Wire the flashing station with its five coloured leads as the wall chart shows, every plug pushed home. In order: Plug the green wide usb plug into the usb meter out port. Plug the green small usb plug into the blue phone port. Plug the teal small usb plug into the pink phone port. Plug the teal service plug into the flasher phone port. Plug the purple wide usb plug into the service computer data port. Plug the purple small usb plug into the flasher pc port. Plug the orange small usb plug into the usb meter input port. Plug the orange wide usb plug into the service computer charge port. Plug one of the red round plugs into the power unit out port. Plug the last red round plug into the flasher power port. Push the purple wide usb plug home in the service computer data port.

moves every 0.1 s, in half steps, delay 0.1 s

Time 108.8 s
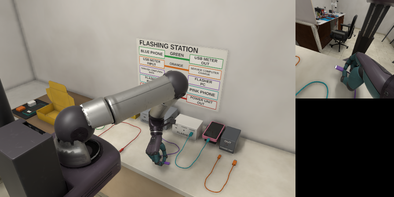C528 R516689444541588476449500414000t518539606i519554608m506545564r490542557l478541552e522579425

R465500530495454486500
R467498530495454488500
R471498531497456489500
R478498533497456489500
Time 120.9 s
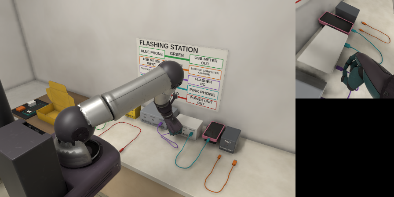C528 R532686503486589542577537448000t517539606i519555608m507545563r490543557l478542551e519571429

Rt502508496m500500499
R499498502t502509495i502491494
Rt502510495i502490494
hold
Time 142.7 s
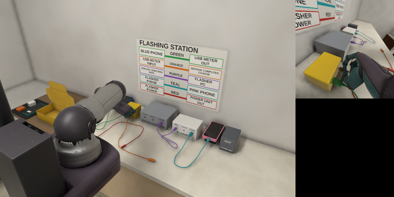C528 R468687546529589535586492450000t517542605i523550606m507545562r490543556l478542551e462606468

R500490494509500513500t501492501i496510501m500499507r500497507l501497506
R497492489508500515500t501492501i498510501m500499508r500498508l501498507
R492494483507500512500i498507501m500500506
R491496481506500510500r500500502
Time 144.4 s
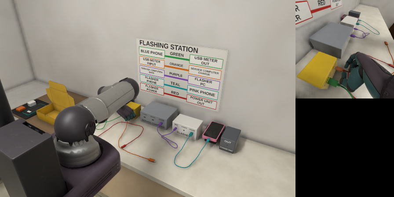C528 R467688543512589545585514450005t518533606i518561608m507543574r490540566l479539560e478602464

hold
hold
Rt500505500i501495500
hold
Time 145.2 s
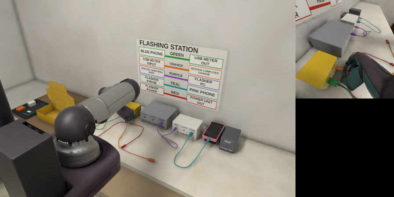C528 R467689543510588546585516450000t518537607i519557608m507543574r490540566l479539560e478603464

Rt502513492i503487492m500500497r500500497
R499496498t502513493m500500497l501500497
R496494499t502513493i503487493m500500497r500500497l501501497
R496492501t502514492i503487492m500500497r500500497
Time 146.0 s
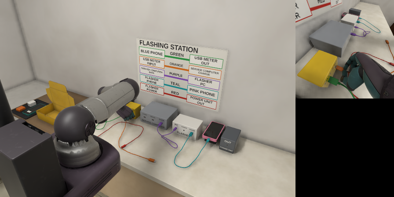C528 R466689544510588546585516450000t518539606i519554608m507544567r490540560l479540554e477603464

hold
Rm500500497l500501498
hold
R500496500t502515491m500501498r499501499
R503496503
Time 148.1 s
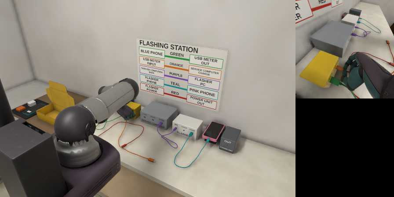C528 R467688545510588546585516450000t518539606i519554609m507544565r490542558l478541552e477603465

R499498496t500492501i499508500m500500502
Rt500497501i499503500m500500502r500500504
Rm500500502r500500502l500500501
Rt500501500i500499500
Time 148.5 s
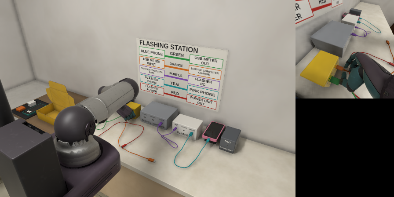C528 R466688545510588546585516450006t518532606i518562608m506543572r490540565l479539559e477602465

Rm500501502
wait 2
R500490494499500496500
R497482489500500494500
R493470481501502488500
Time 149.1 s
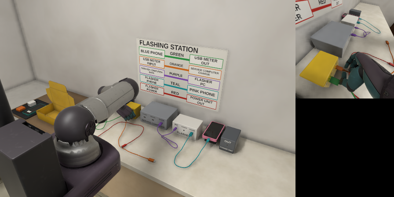C528 R466688545511588546585515450005t518533606i518562608m506543574r490540566l478539559e477602465

R490462470504504485500t500502500i500499500
R491462456512510480500t500504498i500496498m500500499r500500499
R495466445516516480500t500503500i500497500m499500500r500501500
R502478434520524481500t501504498i501495498m500500499r500500499l500500499
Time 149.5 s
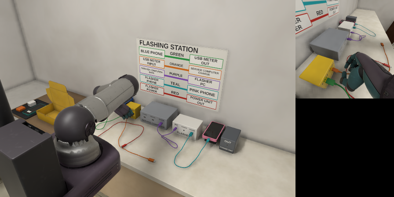C528 R465682541519586547585510448003t518534606i518561607m506544574r490540566l478539559e477598465

R507484429519528483500t500500501i500499501m500500501r500500501l501500500e514502494
R516492426514534487500t500503498i500496498m500500499r500500499l501500499
R525496424506538493500t499499501i499501501m500500501r500500501l500500501
R531498424501542498500t500502499i501497499m500500499r500500499l500500499e514494495
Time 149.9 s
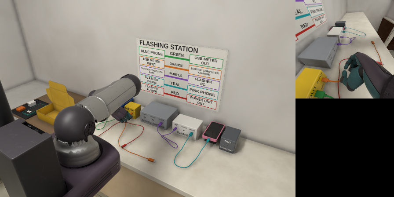C528 R467679528537577551575507435000t518538605i519557606m506543574r490540565l479539559e480597464

R535500425496544501500t500498502i500502502m500500501r500500501l500500501e512476495
R538502423495546503500i500501501e506466500
R540502424495546503500t500498501e509462498
R540502422495546505500
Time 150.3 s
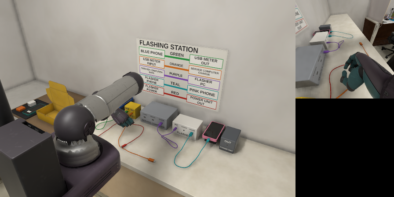C528 R473680515548578539556506418000t518536606i519558608m506543574r490540566l479539560e482595463

R540500424496546505500
R540502422496546505500
R538502423496546505500
R538502423496546505500
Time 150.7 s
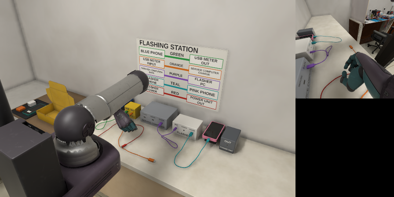C528 R480680502555580524532506406000t518536606i519558608m506543574r490540566l479539560e488592460

R538502423496546507500
R540502424496546507500
R540504424498546506500
R538508421498546506500
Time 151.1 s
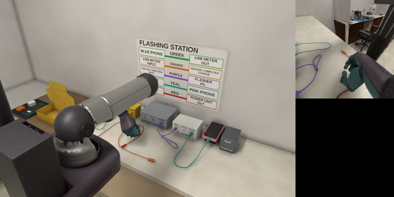C528 R487681488556583507506504400000t518536606i519558608m506543574r490540566l479539560e498593454

R538512421500544508500
R536520421499544510500
R536526421501544513500
R534530422503542513500
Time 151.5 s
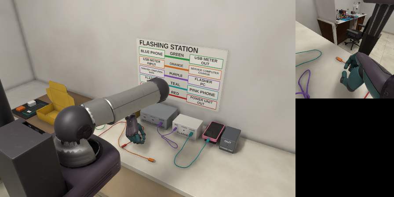C528 R493683475552585492479504402000t518536606i519558608m506543574r490540566l479539560e508594446

R530528427503538513500
R525524440503530511500
R516518457502522507500
R509510475501514504500
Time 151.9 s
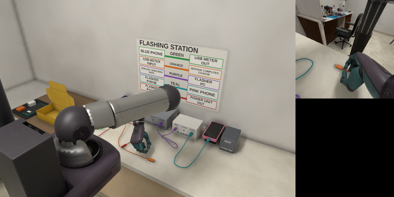C528 R498688463543589484459503409000t518536606i519558608m506543574r490540566l479539560e518596434

hold
hold
R501498498
hold
hold
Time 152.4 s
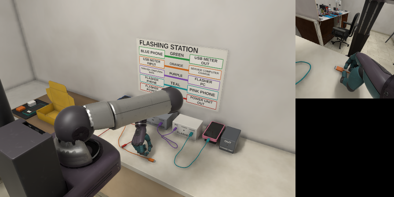C528 R499689461541589482455502411000t518536606i519558608m506543574r490540566l479539560e520597431

R497506495
R494514490e478454535
R490526485
R490530485
R490534485
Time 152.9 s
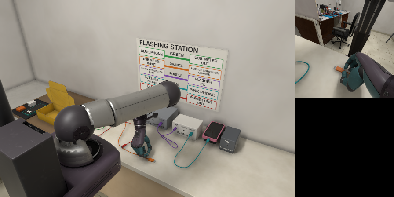C528 R498691460541589482455502411000t518536606i519558608m506543574r490540566l479539560e518593435

R493530488
R498522493
R499514496
R503508497
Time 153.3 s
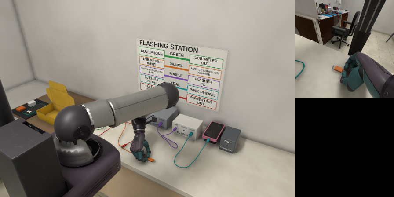C528 R497697458541589482455502411000t518536606i519558608m506543574r490540566l479539560e517595436

R505504495
R508502494
R506502493
R505502495
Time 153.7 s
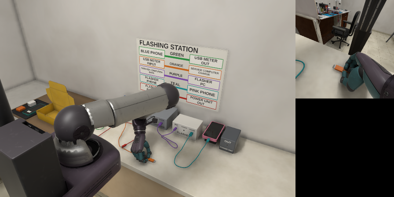C528 R497698458541589482455502411000t518536606i519558608m506543574r490540566l479539560e517595436

R503502497
Rt500505501i500496501
hold
Rt500504500
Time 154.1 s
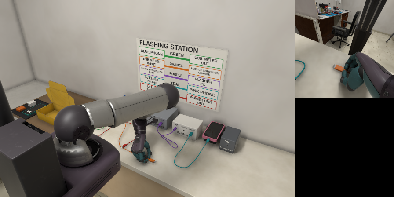C528 R498698458541589482455502411000t518538606i519556608m506543574r490540566l479539560e517595435

Rt500501499i500498499
Rt500504497i501496497m500500498r500500498l500500498
Rm500500497r500500497
Ri501496498m500500497l500500497
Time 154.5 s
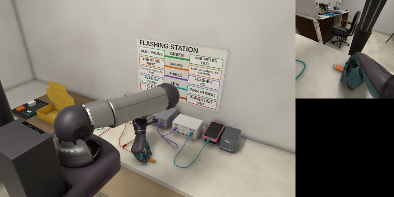C528 R498698458541589482455502411000t518539606i519555608m506543574r490540566l479539560e517595435

R501498498i500495498m500500497r500500497
R501492498t501505498i501495498m500500497r500500497l501501497
R501484498
R499476498t501506497i501494497m500500497r500500497l501501498
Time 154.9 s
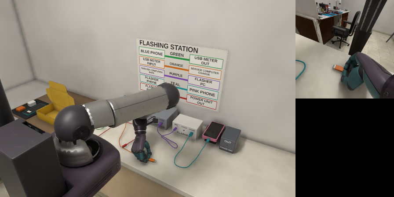C528 R498698458541589482455502411000t518539606i519555608m506543570r490540562l479539556e517595435

R499470498t500504498i500496498m500500497r500500497l500500498
R501468498m500500497l500500498
R501472498m500500497r500501498l500501498
R501476496m500501498
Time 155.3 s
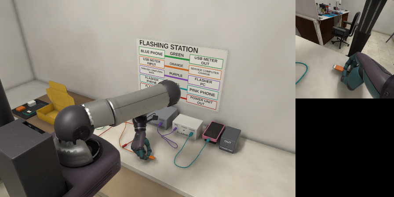C528 R498693458541589482455503411000t518539606i519555608m506543566r490540559l479540553e518592434

R501484498
Rm500501499r499501499l500501499
R499496498
hold
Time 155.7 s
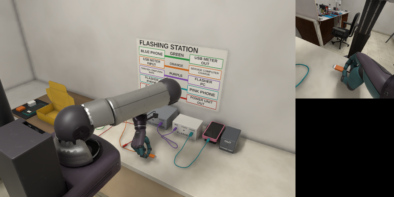C528 R498690458541589482455502411000t518539606i519555608m506545564r490542557l478542552e518590434

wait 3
R499500498
hold
R498502499
hold
hold
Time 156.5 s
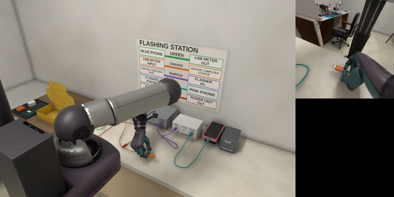C528 R498690458541589482455502411000t518539606i519555608m506545564r490542557l478542552e518590434

hold
hold
R488496497500496500500
R473496499500488500500
R448494500498478499500
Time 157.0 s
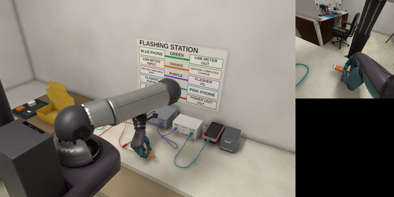C528 R497691458541589482455502411000t518539606i519555608m506545564r490542557l478542552e518590434

R429492501497470497500
R417490506495462496500
R418492513495458495500e446506560
R429494524497456495500
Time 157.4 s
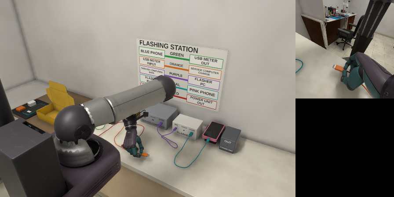C528 R487690459545589487470501405000t518539606i519555608m506545564r490542557l478542552e512589441

R443496534498456493500
R455496544500456492500
R462498548500456492500
R466498549500456492500
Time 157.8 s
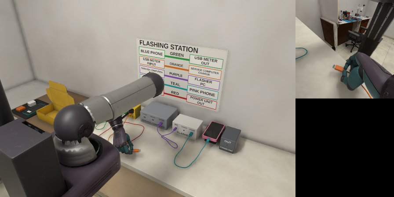C528 R477689465550587498496500400000t518539606i519555608m506545564r490542557l478542552e502590451

R468498549501456490500
R470498550503456490500
R471498552503456490500
R482498559503456490500
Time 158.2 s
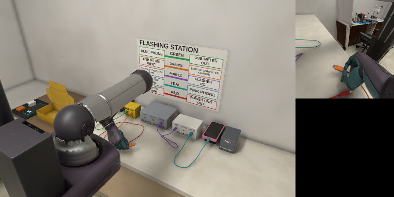C528 R471689474553584512522500402000t518539606i519555608m506545564r490542557l478542552e490590459

R494496569503458490500
R511492580503458488500
R525490592501458490500
R535488599501456490500i501495498r500501499e475490510
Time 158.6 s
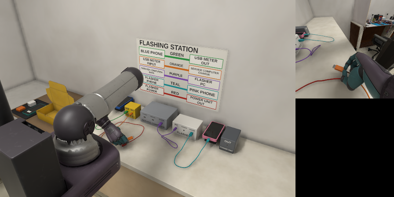C528 R469688486553580526545499411000t518539606i519555608m506545564r490542557l478542552e481589463

R538486604498456493500t500505497i501494497m500500499e484492506
R540484604497456495500t501506496
R538484602494458498500t501508496i502492496
R535490591489462503500t501509495i502492495
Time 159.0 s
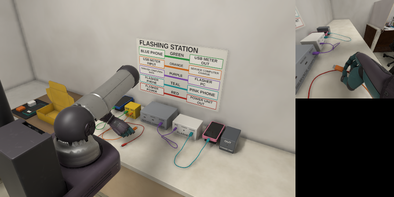C528 R475686505548579539566496425000t518539606i519555608m506545563r490542556l478542552e478587465

R531494577483468508500i502491494r500501499l500500499
R526498563480476513500t501510495i501490494
R524500554477482515500
R523504546480488513500t501508496i500492495
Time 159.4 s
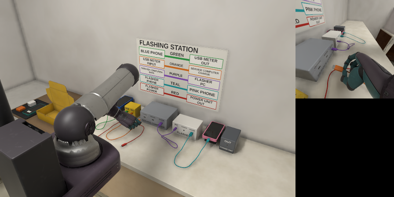C528 R480686519538584540580493440000t518539606i521555608m506545563r490543556l478542551e478586465

R520506539485492508500t500506497i498494497
R517504528t500505497i497495497
R512502518i498495497l500500501
R508500508r500500501
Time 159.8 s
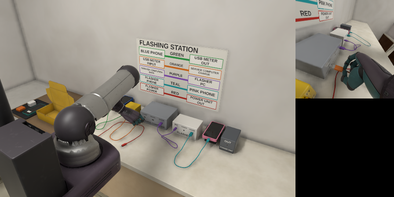C528 R483687527531589533584492446000t517540607i519555609m506545563r490543556l478542551e478588465

hold
hold
hold
R502498499498498501500
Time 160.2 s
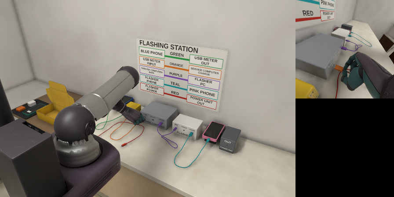C528 R484687528530589533584492446000t517539607i519555609m506545563r490543557l478542551e478589465

R504500501493496502500
R505500504491496502500
R506500502492496500500
R504498501494496500500
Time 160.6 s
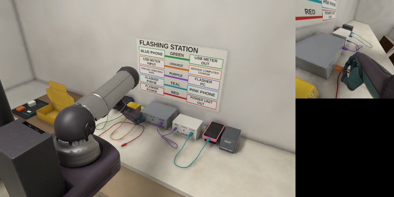C528 R485687528529590531585491448000t517539607i519555609m506545563r490543557l478542552e478589465

hold
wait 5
R501496496
hold
hold
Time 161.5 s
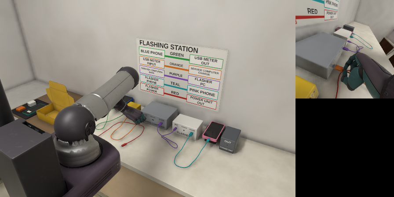C528 R485687529528591529586489449000t517539607i519555609m506545563r490543557l478542552e478589465

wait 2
R501500498
R502500501
R504500501
R503498503
